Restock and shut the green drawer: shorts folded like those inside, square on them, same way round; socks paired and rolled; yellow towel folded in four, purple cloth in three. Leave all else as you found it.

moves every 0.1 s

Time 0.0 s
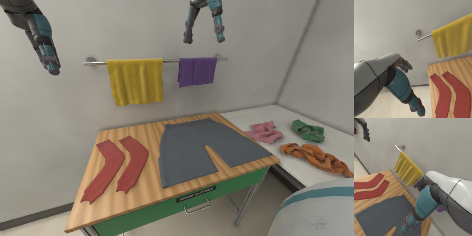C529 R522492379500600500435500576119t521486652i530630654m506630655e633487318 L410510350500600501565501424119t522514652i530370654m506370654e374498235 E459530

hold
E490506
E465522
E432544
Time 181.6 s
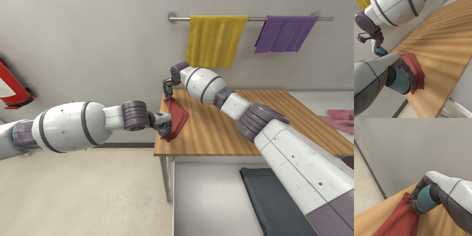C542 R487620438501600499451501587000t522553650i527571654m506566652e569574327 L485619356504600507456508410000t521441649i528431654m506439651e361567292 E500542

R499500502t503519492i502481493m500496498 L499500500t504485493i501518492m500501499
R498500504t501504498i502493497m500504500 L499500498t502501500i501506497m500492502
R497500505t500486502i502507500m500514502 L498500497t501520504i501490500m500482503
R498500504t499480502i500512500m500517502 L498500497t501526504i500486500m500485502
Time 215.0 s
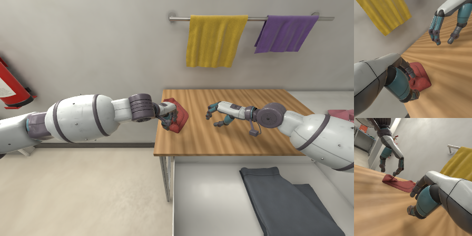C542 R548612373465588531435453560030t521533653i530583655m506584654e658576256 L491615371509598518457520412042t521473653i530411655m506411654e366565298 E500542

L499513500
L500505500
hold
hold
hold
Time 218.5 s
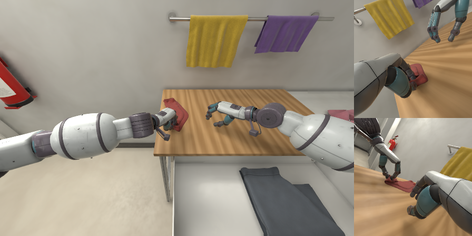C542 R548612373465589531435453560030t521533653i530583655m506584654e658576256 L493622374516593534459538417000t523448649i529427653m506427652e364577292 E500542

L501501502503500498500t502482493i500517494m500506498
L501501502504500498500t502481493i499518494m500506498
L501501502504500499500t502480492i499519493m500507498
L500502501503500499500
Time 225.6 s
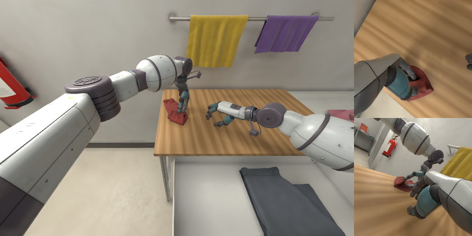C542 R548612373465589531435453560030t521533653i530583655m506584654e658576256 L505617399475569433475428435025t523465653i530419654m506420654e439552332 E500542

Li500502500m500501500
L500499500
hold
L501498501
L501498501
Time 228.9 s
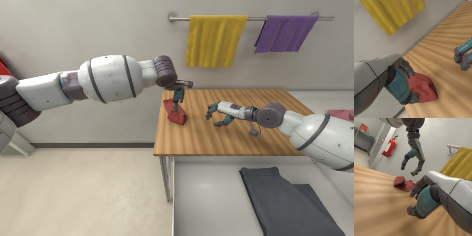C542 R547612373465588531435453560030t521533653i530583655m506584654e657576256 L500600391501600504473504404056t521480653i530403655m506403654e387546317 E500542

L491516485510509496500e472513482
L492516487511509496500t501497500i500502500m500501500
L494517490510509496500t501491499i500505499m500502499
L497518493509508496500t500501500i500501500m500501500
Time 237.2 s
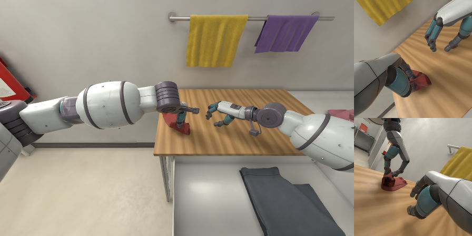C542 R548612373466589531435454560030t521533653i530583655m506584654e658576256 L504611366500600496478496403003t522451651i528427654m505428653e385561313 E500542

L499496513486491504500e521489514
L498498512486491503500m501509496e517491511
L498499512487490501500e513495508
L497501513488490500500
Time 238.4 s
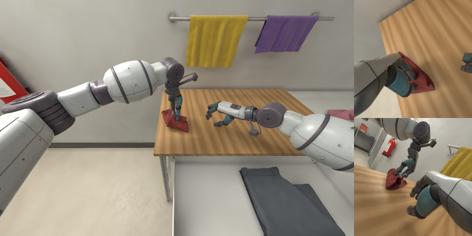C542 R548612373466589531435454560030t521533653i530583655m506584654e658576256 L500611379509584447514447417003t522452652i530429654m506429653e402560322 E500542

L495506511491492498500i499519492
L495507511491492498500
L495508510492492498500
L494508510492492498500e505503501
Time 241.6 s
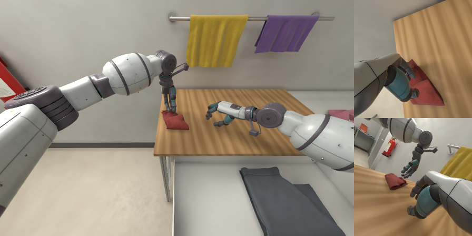C542 R548612373465588531435453560030t521533653i530583655m506584654e658576256 L494608394519585450530447421039t521472653i530412655m506412654e404556324 E500542

L504488489517504505500t500511500i500489500m500489500
L506487486517504505500
L508488483516504505500i500496500m500496500
L510487480517504505500
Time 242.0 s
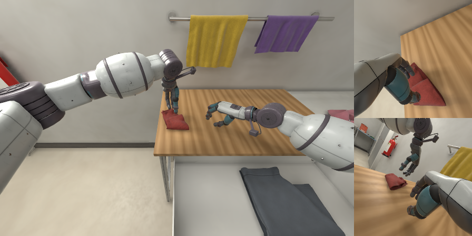C542 R548612373465588531435453560030t521533653i530583655m506584654e658576256 L495604390511595470529468410059t521481653i530402655m506402654e397552322 E500542

L510487477517503506500
L512487473516503506500e495489499
L512487473515503505500
L508492483509502503500
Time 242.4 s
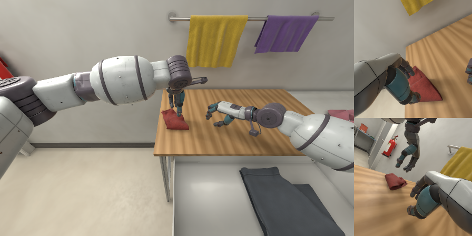C542 R548612373465588531435453560030t521533653i530583655m506584654e658576256 L500597380502600498525497403060t521482653i530402655m506402654e395548321 E500542

L502498494
hold
hold
hold
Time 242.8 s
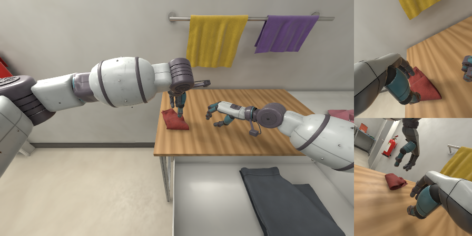C542 R548612373465589531435454560030t521533653i530583655m506584654e658576256 L500597378500600500524500403060t521482653i530402655m506402654e395548321 E500542

hold
L501506495505502501500t500497500i500501500
L500512490509504502500t500494500i500503500m500502500
L499516488511505503500t500498500i500502500m500501500
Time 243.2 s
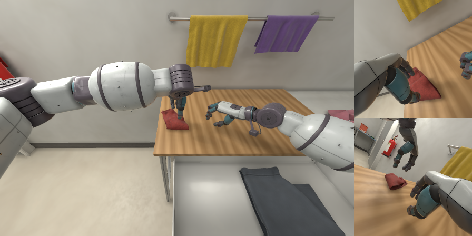C542 R547612373465588531435453560030t521533653i530583655m506584654e658576256 L501598377500600504523504403059t521481653i530402655m506402654e394549320 E500542

L499516490511505502500m500502500
L501517491510505502500t500502500e493508496
L501518493510505502500e496507497
L500519495508503502500e499508498
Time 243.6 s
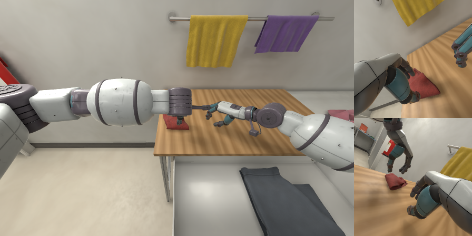C542 R548612373465589531435453560030t521533653i530583655m506584654e658576256 L500606374497597522514522404056t521480653i530404655m506404654e391552319 E500542

L500520496506501501500
L500520498505500500500
L500520498504500500500
L500514499
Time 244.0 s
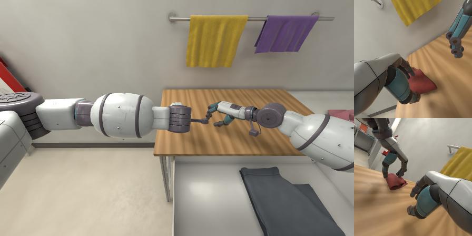C542 R548612373465589531435453560030t521533653i530583655m506584654e658576256 L500614373496595530513530405056t521480653i530404655m506404654e392558318 E500542

L500505499501500500500
L500500500
hold
hold
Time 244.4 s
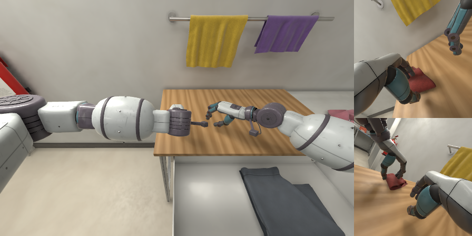C542 R548612373465589531435453560030t521533653i530583655m506584654e658576256 L500616373496595530513531406056t521480653i530404655m506404654e392559318 E500542

L500504500
L500508500e503500501
L500509500e503500501
L500507500e501502500
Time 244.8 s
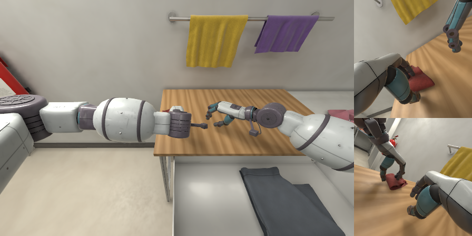C542 R548612373465589531435453560030t521533653i530583655m506584654e658576256 L500618373496595530513531406056t521480653i530404655m506404654e392559318 E500542

L500506500
L500505500
L500503500
L500504500
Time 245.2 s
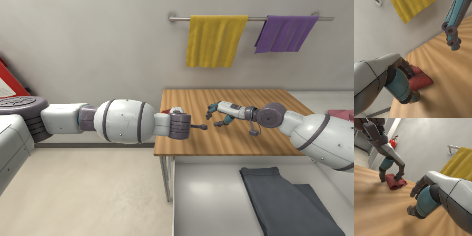C542 R548612373465588531435453560030t521533653i530583655m506584654e658576256 L501620373496595530513530406055t521479653i530404655m506404654e392560318 E500542

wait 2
Lt500502500
hold
Lt501500500i500502500m500502500
L500503501503500501500t501498500m500501500
L499503502505500501500t501493499i500505499m500502499
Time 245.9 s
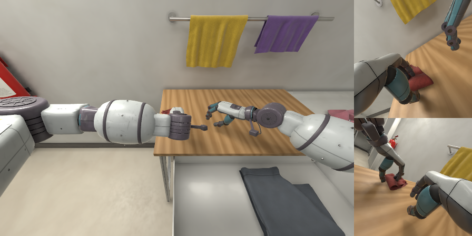C542 R548612373465588531435453560030t521533653i530583655m506584654e658576256 L501620373496595532513532406053t521478653i530405655m506405654e392561318 E500542

L499504503505500501500t501484498i500510498m500505499
L499504503504499501500t501482497i500512498m500506499
L500502502503499501500t502477495i500515497m500509498
L500500502503500500500t502481495i500513497m500509498
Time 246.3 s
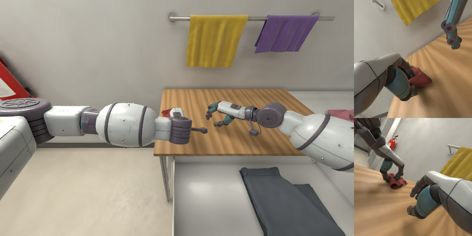C542 R548612373465589531435453560030t521533653i530583655m506584654e658576256 L500620374495593537513537408019t523456649i530420652m506413653e393562317 E500542

L500500502503500500500t501488497i500510498m500508499
L500500502503500501500t500496500m500506500
L500501502503500501500t499500501i500503500
L500501502503500500500t499500501i500503500m500503500
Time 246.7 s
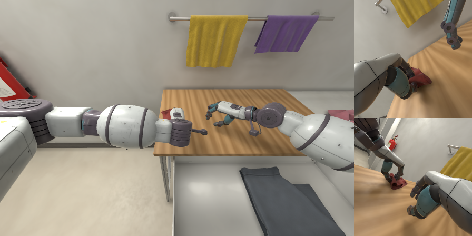C542 R548612373465589531435453560030t521533653i530583655m506584654e658576256 L500620375494591540513541409009t523452649i530424652m506419652e393563318 E500542

L499501502503500500500t499500501i500502501m500502501
L499501502503500500500i500503500m500503500
L500501502503500500500t500498500i500503500m500503500
L500501502502500501500t500495499i500505499m500504500
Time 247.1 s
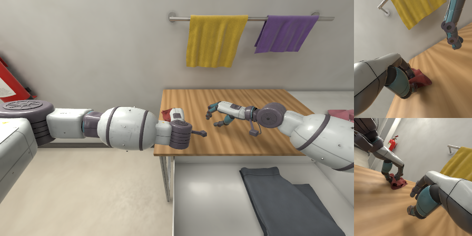C542 R548612373465589531435453560030t521533653i530583655m506584654e658576256 L500620376494589544513545412008t523453650i530426653m506422653e393563317 E500542

L500501502502500501500t500493499i500506499m500504500
L500501502503500500500t501490497i499508498m500505499e501498501
L499502502503500500500t501486495i499511496m500506498
L499501502503500501500t501483493i499514495m500507497
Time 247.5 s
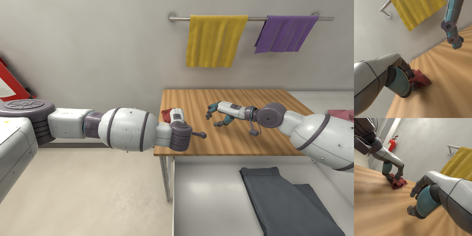C542 R548612373465589531435453560030t521533653i530583655m506584654e658576256 L500621377493588548512548413004t523451650i529426653m506425653e394563318 E500542

L500502502502500501500t502481493i500515495m500507498
L500501502503500500500t502480492i500516494
L499501502503500500500t502479491i500518494m501507498
L499502501503500500500t502478491i500519493m501508497
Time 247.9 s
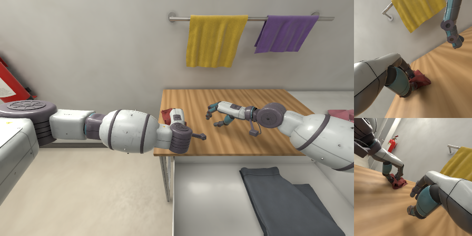C542 R548612373465589531435453560030t521533653i530583655m506584654e658576256 L500621378493585551512552415003t523450650i530426654m506427653e394564318 E500542

L500501501503500501500
L500502501502500501500t502477490i499519493
L500501501m500508497
hold
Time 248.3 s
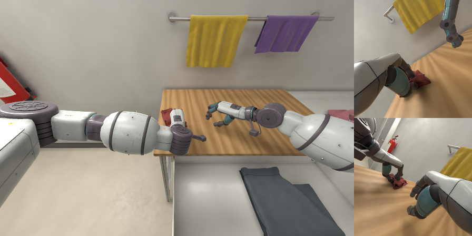C542 R548612373465589531435453560030t521533653i530583655m506584654e658576256 L500621378492584554512554417002t523450651i530427654m506428653e395565318 E500542

Lt502476490i499520492
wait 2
Li500521492m501508497
L500499500
L500497499498499499500
L501496498497499499500t502475490
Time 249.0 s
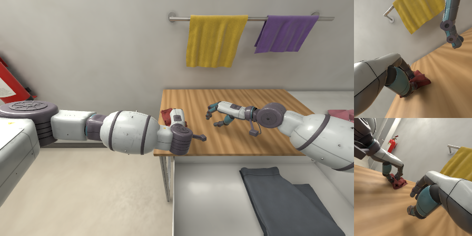C542 R548612373465589531435453560030t521533653i530583655m506584654e658576256 L500620378492585553512553416002t523450651i529427654m506429653e395564318 E500542

L502495497497499500500
L503495496497498500500t502475489m500508496
L503495495497498499500t502474489i500522492
L504496493497498499500m500509496e504497503
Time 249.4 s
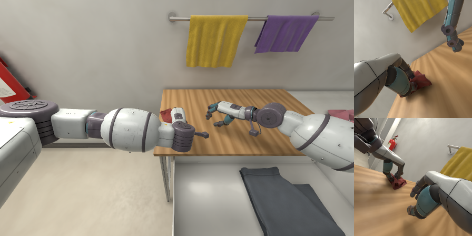C542 R548612373465589531435453560030t521533653i530583655m506584654e658576256 L501619376492587549514550414002t523450651i529426654m506429653e396564318 E500542

L505497490496499500500
L508498487496499500500i501522491
L509498484496499499500t503473488i501523491m501509496
L510498483496499499500
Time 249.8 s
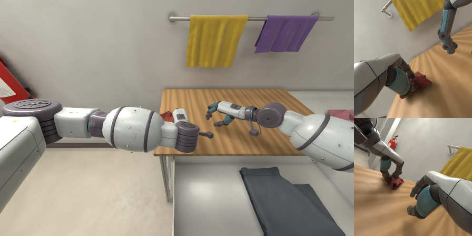C542 R548612373465589531435453560030t521533653i530583655m506584654e658576256 L504617370492590544516544412002t523451652i529427655m506430653e398564320 E500542

L510498483496498500500e512501505
L509498486496499500500e511498505
L507497490495499499500
L503497495493498499500
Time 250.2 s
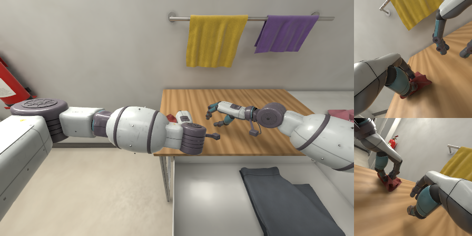C542 R547612373465589531435453560030t521533653i530583655m506584654e658576256 L507617364492592538518539410002t523451652i530428655m506430653e402565321 E500542

L501495499491497498500
L499494502488497497500
L499493504487497496500
L499492505487496497500
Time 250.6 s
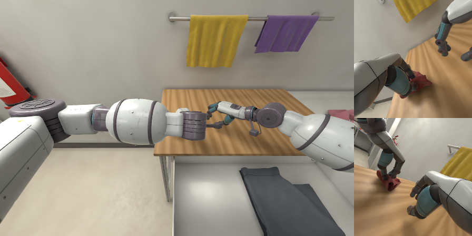C542 R548612373465589531435453560030t521533653i530583655m506584654e658576256 L507615364495597522524523406002t523451652i530428655m506430653e401565321 E500542

L498491506488496497500e499494501
L498489507488497497500e498492501
L496488510488497496500e498494500
L497491509490497497500t503472488e498498500
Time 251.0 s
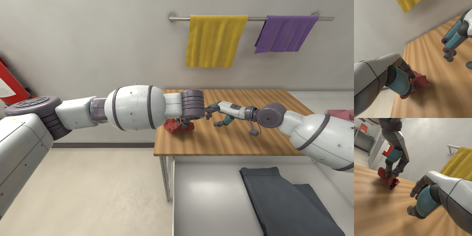C542 R548612373465588531435453560030t521533653i530583655m506584654e658576256 L507611366499600504529505405002t523451652i530428655m506430653e401563321 E500542

Le500497501
hold
L501500499500500500500m500509496
L500500499t503471487
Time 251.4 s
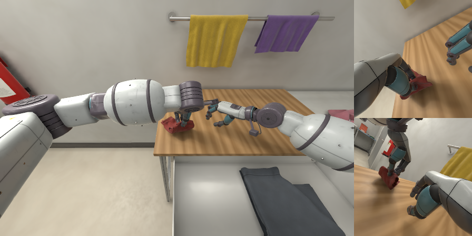C542 R547612373465589531435453560030t521533653i530583655m506584654e658576256 L506609367500600500531500405002t523452652i530428655m506431653e401562321 E500542

hold
hold
hold
L500500501499500500500
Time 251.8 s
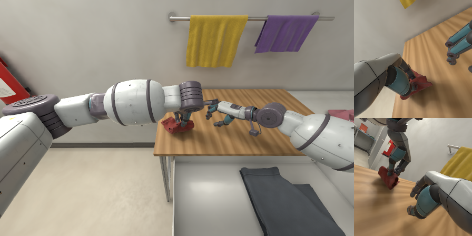C542 R548612373465589531435453560030t521533653i530583655m506584654e658576256 L506609367500600500531500405001t523452652i530429655m505431653e401562321 E500542

L496498505494497498500
L492496510490493495500
L489495513488491494500
L489496513487491494500
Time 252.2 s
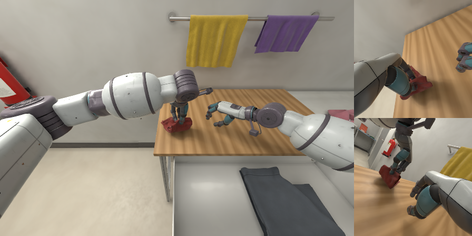C542 R548612373465589531435453560030t521533653i530583655m506584654e658576256 L503608370507599486539484410001t523452652i530429655m505431653e400563321 E500542

L490496512487492495500
L490498512487492495500
L490500511489492495500
L490501511491492495500
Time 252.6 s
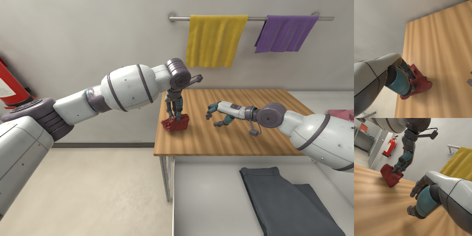C542 R548612373465589531435453560030t521533653i530583655m506584654e658576256 L499607374518594470548465419001t522452652i530429654m505431653e399565320 E500542

L491501510493493495500
L491502510493493495500
L491503510493493494500e495502497
L490503510492493494500
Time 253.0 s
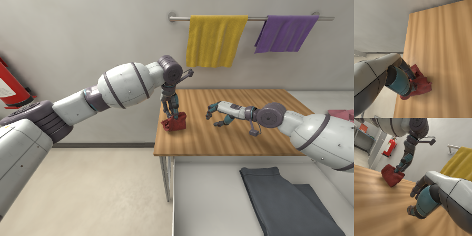C542 R548612373465589531435453560030t521533653i530583655m506584654e658576256 L496608378529588462552453429001t522452652i530429654m505431653e398567319 E500542

L490503509492493495500
L491504509493493495500
L491505510493493494500
L490506510493493493500
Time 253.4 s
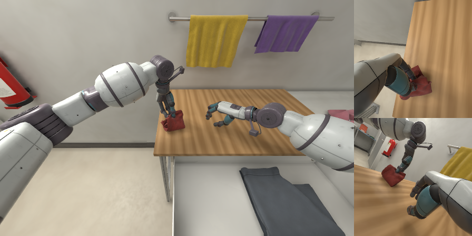C542 R548612373465589531435453560030t521533653i530583655m506584654e658576256 L492609382540580456554441441001t522452652i530430654m505431653e397569318 E500542

L490507509494493493500i499521491
L490508508494493494500
L491509508494493494500
L492510508494493494500m501508497
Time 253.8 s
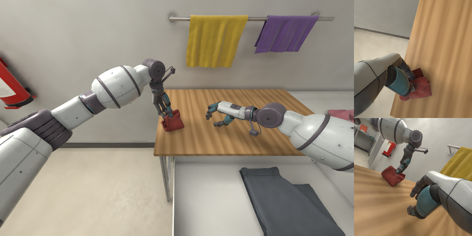C542 R548612373465589531435453560030t521533653i530583655m506584654e658576256 L489613386552572454554431452001t520452652i527430654m505432653e396573316 E500542

L495507505496495496500
L498502502t505470487
hold
hold
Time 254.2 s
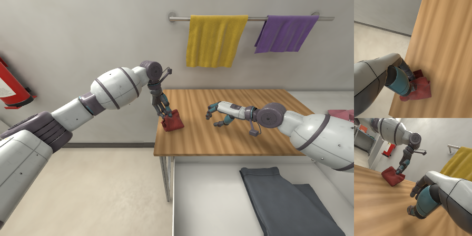C542 R548612373465589531435453560030t521533653i530583655m506584654e658576256 L488614387555570454553428455001t520452652i527430654m506432653e395574315 E500542

hold
hold
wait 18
L499503501
L499506501
